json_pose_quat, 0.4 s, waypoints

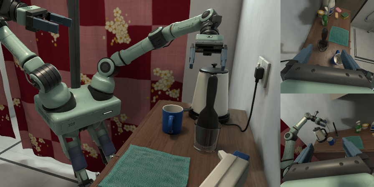R 195 -182 396, 69 66 -28, 65 -75 -17, 94. L 536 173 267, 37 -64 -68, -86 -51 1, 94. Camera 889 -477 400, -69 65 -32, 68 73 0
{"right": {"position": [0.195, -0.182, 0.396], "rotation": [0.271, -0.765, -0.232, -0.536], "gripper": 0.094}, "left": {"position": [0.536, 0.173, 0.267], "rotation": [0.203, 0.797, -0.451, 0.347], "gripper": 0.094}}

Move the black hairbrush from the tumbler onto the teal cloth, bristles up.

{"left": {"position": [0.590, 0.118, 0.195], "rotation": [0.219, 0.782, -0.461, 0.357]}}
